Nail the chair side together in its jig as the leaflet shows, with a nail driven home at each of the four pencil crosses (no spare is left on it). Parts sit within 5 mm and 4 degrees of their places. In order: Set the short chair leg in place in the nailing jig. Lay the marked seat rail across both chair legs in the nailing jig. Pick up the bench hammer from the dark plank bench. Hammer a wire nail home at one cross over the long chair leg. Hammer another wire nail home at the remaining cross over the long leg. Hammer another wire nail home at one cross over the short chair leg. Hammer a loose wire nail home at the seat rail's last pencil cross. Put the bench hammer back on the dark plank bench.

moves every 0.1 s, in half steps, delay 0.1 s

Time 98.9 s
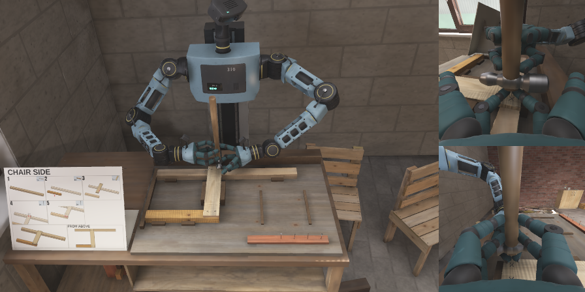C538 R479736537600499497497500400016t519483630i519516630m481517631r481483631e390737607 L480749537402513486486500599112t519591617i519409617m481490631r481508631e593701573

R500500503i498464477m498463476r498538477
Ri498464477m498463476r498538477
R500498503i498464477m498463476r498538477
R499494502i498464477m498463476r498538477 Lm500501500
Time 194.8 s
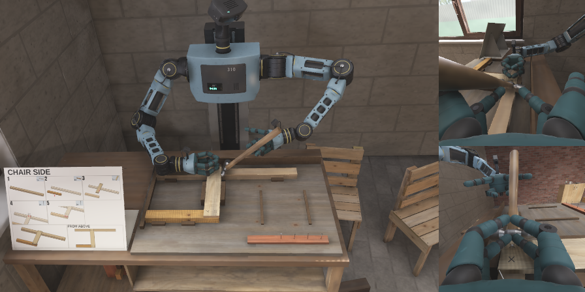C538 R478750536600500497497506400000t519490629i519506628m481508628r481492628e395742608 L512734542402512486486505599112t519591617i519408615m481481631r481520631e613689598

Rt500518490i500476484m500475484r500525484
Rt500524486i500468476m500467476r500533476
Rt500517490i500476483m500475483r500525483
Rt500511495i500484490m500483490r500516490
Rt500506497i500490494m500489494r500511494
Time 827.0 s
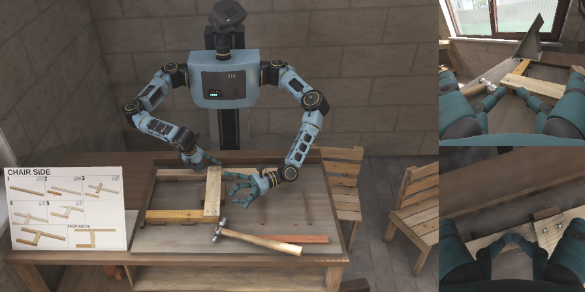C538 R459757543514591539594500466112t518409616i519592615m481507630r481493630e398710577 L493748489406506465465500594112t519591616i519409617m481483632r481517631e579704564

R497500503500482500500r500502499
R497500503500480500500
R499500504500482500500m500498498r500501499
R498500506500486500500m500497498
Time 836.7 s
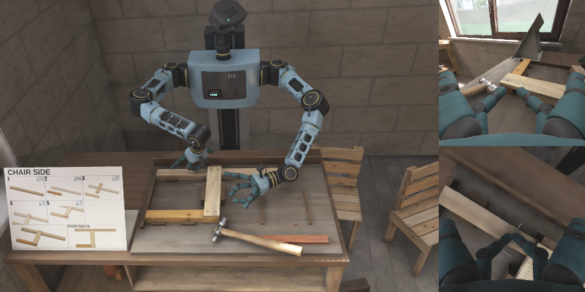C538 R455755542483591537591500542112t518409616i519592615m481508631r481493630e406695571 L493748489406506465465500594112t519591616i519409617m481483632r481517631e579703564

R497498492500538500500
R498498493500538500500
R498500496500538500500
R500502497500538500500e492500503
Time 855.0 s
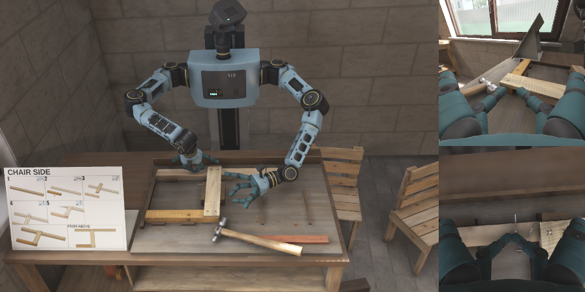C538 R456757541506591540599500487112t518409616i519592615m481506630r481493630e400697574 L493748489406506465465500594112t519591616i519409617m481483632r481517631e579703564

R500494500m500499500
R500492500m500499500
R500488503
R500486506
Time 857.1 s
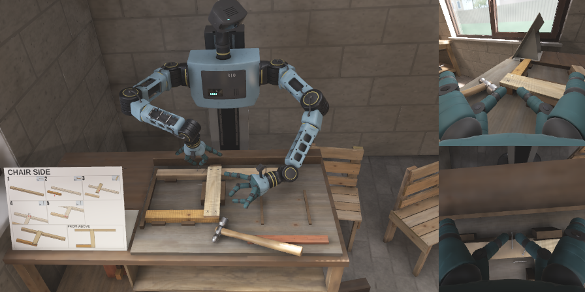C538 R459755550505593536599500487112t518409616i519592615m481514631r481486631e396696577 L493748489406506465465500594112t519591616i519409617m481483632r481517631e579703564

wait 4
R499502502
R499506502e505498497
R499512502e505500497
R502514501
R502514501
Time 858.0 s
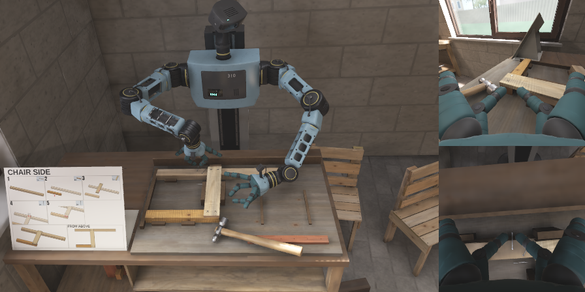C538 R459756550505593536599500487112t518409617i519592615m481514631r481486631e396696577 L493748489406506465465500594112t519591616i519409617m481483632r481517631e579703564

R499512502
R499508502
R499506502
R500504503
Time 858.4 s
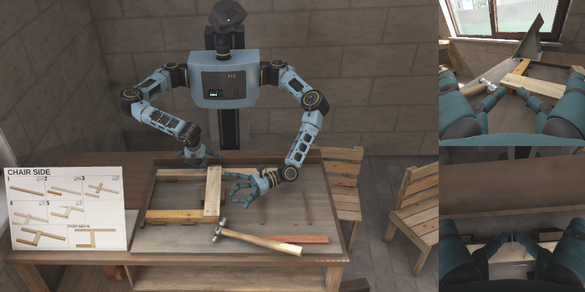C538 R459758550505593536599500487112t518409617i519592615m481514631r481486631e396696576 L493748489406506465465500594112t519591616i519409617m481483632r481517631e579703564

R500504503
hold
hold
hold
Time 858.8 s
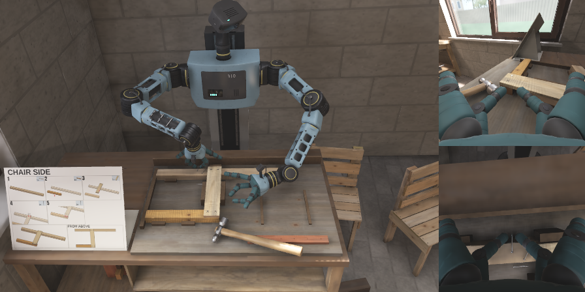C538 R459759550505593536599500487112t518409617i519592615m481514631r481486631e396697576 L493748489406506465465500594112t519591616i519409617m481483632r481517631e579703564

Rm500494500r500506500
hold
hold
hold
hold
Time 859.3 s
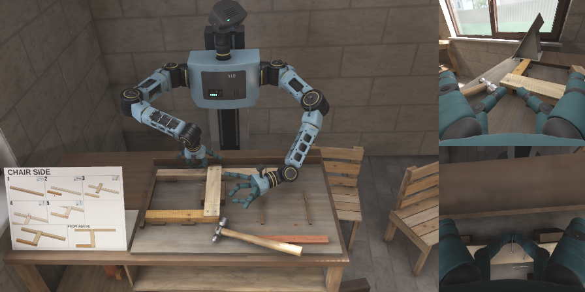C538 R459759550505593536599500487112t518409617i519592615m481509631r481491631e396697576 L493748489406506465465500594112t519591616i519409617m481483632r481517631e579703564

hold
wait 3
L503494503
R499496502 L507490504501502498500
R499494502 L515480505501504496500
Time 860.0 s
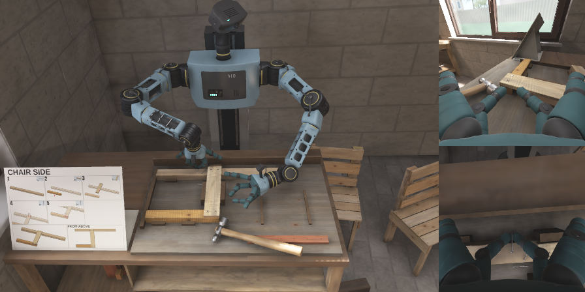C538 R459759550505593536599500487112t518409617i519592615m481508631r481491631e396697576 L493747489406506465465500594112t519591616i519409617m481483632r481517631e579703564

R499492502 L520472507501504496500
R500492500 L525466508502506494500
R500492500 L528464508502506494500
R500490497 L528462508501506493500
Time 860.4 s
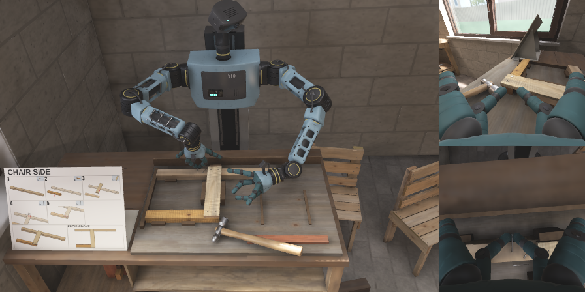C538 R459758549505593536599500487112t518409617i519592615m481508631r481491631e396696576 L497743490406509468467500595112t519591616i519409617m481483632r481517631e582699565

R500490494 L529462509501506493500
R501490490500506500500 L529460512501506493500
R503490487500512500500 L531460516502506494500
R505490485500518500500 L533460523502506494500
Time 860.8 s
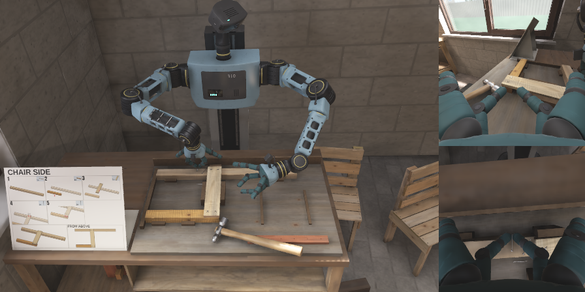C538 R459756548505593536599500485112t518409617i519592615m481508631r481491631e397696576 L503736491405514471471500596112t519591616i519409617m481483632r481517631e586691568

R506490487497524500500 L533460526502506494500
R506490490497532500500 L535460527501506493500
R509490492497536500500 L533460529501506493500
R510490495497540500500e495492503 L533462529501506493500
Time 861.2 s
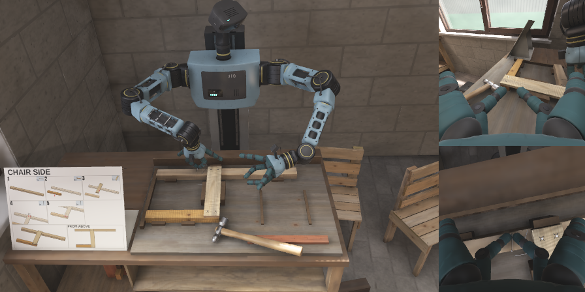C538 R460755545510593534596500472112t518409617i519592615m481508631r481491631e397695576 L508730495405517474474500597112t519591616i519409617m481483632r481517631e589686571

R511492496497542500500e493488505 L533462529502506494500
R511492496499542502500e493490505 L533462526502506494500
R512492495499542502500 L529464525502504494500
R512492495499540502500 L523472520502504494500
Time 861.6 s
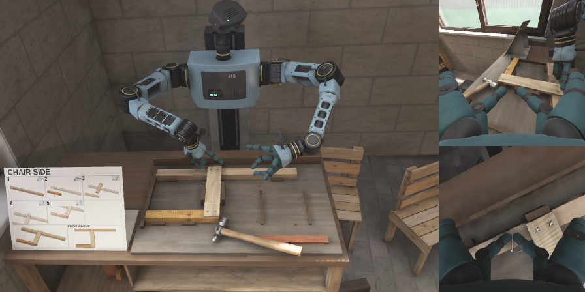C538 R463753544518594529584501446112t518409617i519592615m481508631r481491631e395694578 L515723500405522478477500597112t519591616i519409617m481483632r481517631e595678578

R514494493497540500500 L514482515
R514494493497542500500 L506490508500502497500
R514494493496542502500 L502494504
R514492493497542503500
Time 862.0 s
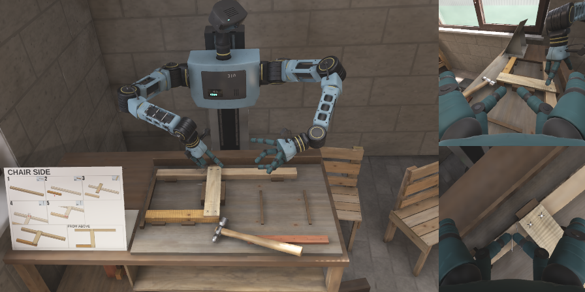C538 R465752542524594522568500426112t518409617i519592615m481508631r481491631e393693579 L518720502405524479478500598112t519591616i519409617m481483632r481517631e596676580

R514492493499540502500
R515494492499540502500
R518496492499542502500e503488500
R518498492497542503500
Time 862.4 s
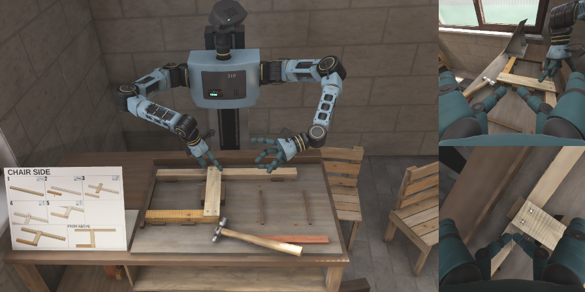C538 R468751540527595516550501413112t518409617i519592615m481508631r481491631e393692579 L518720502405524479479500598112t519591616i519409617m481483632r481517631e596676580

R519498490497542503500
R521498491497540503500
R521498491499540502500
R523498491500538503500
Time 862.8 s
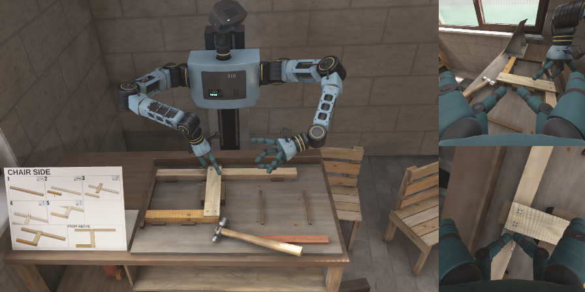C538 R472751538528596507522500403112t518409617i519592615m481508631r481491631e395689578 L518720502405524479479500598112t519591616i519409617m481483632r481517631e596676580

R529498491499534504500
R538502493499528504500
R544504495499522504500e538490480
R545504497499518504500e545488478
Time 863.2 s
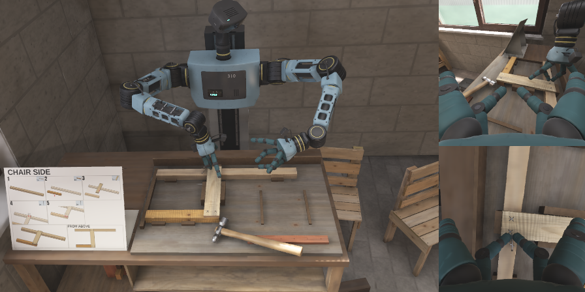C538 R477751536526596502504501400112t518409617i519592615m481508631r481491631e398688576 L518720502405524479479500598112t519591616i519409617m481483632r481517631e596676580

R545506497499514504500
R542506497499510502500
R540508500
R534508500
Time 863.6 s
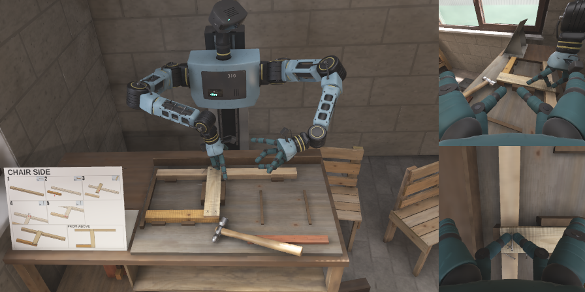C538 R486753535524597499494501400112t518409617i519592615m481508631r481491631e407687572 L518720502405524479479500598112t519591616i519409617m481483632r481517631e596676580

R531510500
R523510501
R514510502
R507508501
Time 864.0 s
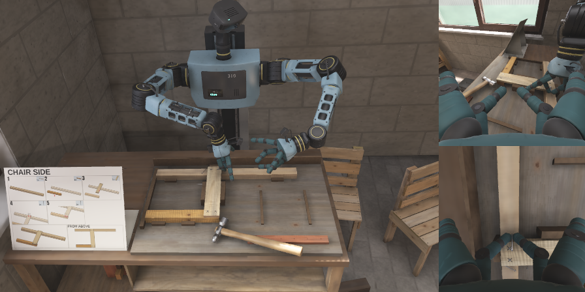C538 R491755535524597499493500400112t518409617i519592615m481508631r481491631e411688570 L518720502405524479479500598112t519591616i519409617m481483632r481517631e596676580

R504506501
hold
hold
hold
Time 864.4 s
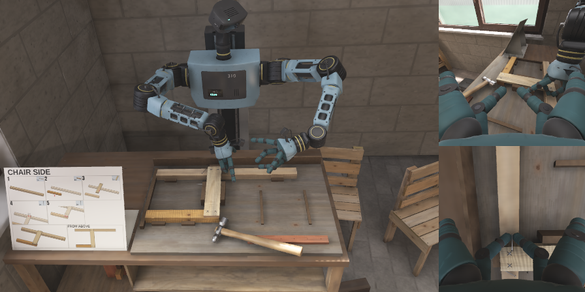C538 R492756535524597499494500400112t518409617i519592615m481508631r481491631e412689570 L518720502405524479479500598112t519591616i519409617m481483632r481517631e596676580

hold
hold
hold
R497498503
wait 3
R499500502
R499502502
hold
R500504503
R502504501
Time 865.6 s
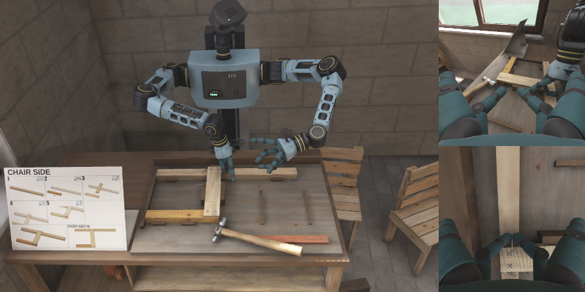C538 R492756535524597499494500400112t518409617i519592615m481508631r481491631e412689570 L518720502405524479479500598112t519591616i519409617m481483632r481517631e596676580

R502504501
hold
R500502503
hold
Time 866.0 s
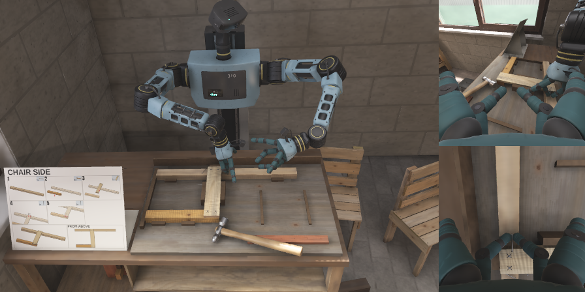C538 R493757534524597499494500400112t518409617i519592615m481508631r481491631e412689570 L518720502405524479479500598112t519591616i519409617m481483632r481517631e596676580

hold
hold
hold
hold
hold
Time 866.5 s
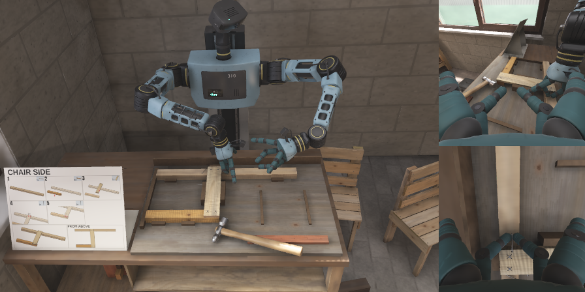C538 R493757535524597499494500400112t518409617i519592615m481508631r481491631e412689570 L518720502405524479479500598112t519591616i519409617m481483632r481517631e596676580

hold
R497500503
R496500502
hold
R496500502
hold
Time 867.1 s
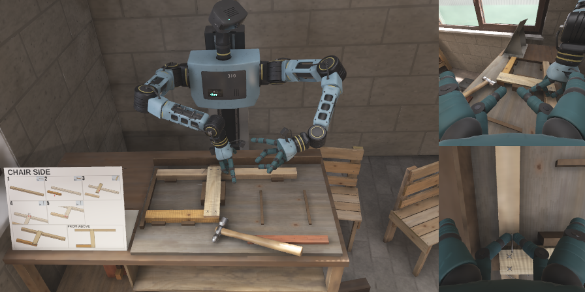C538 R493757534524597499494500400112t518409617i519592615m481508631r481491631e412689570 L518720502405524479479500598112t519591616i519409617m481483632r481517631e596676580

hold
hold
hold
Rm500507500r500495500
hold
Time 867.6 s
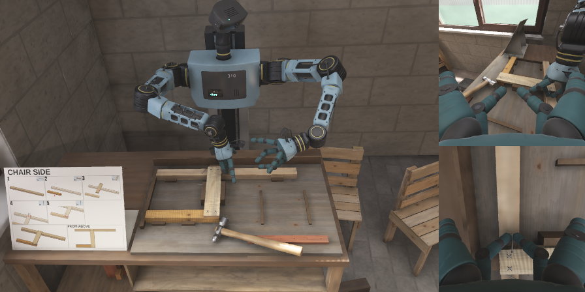C538 R492757535524597499494500400112t518409617i519592615m481509631r481491631e412689570 L518720502405524479479500598112t519591616i519409617m481483632r481517631e596676580

Rm500507499
Rm500502500
hold
Rm500498501
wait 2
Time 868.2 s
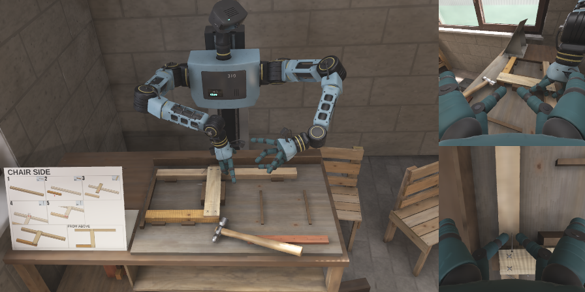C538 R492757534524597499494500400112t518409617i519592615m481514631r481487631e412689570 L518720502405524479479500598112t519591616i519409617m481483632r481517631e596676580

hold
R499494502t500528514i500462516m500523500r500477501
R499488502t500537515
R499470502t500532511r500481500
R497454500t500518502i500483502m500509499r500491499e499478504
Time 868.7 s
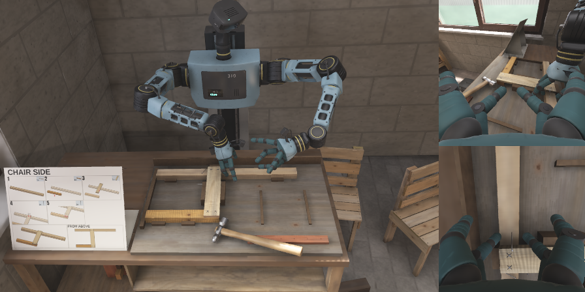C538 R492756534524597499494500400110t518437630i519563630m481531632r481469632e412689570 L518720502405524479479500598112t519591616i519409617m481483632r481517631e596676580

R492440485500504497500t500512500i500487500e498474506
R486438464498508493500t500512500i500488500
R475446434498516487500t500512500i500488500
R467458409496520483500t500511500i500488500
